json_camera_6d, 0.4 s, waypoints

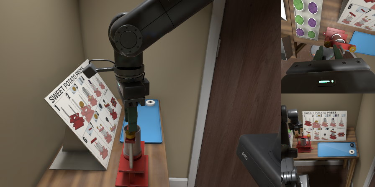R -26 73 491, 0 91 43, -26 -41 88, 34. Base. Camera 498, 0 -91 -43
{"arm": {"position": [-0.026, 0.073, 0.491], "rotation": [-0.967, 0.112, -0.230, -0.256, -0.410, 0.875], "gripper": 0.034}, "base": [0.000, 0.000, 0.000]}

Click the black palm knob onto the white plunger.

{"arm": {"position": [-0.026, -0.002, 0.527], "rotation": [-0.933, 0.155, -0.326, -0.361, -0.396, 0.845], "gripper": 0.052}, "base": [0.000, 0.000, 0.000]}
